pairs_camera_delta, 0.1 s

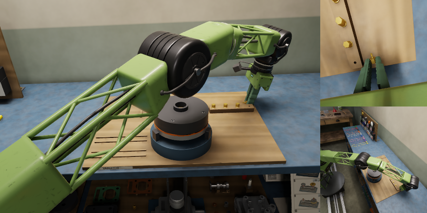R 322 -7 1015, -17 85 50, -3 -51 86, 13. Base. Camera 538, -4 -86 -51

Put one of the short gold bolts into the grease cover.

position x=-1 y=-10 z=-7 rotation rx=-0.4 ry=+0.8 rz=-0.3 grip=-13 | base forward=+0 left=+0 turn_left=+0.0
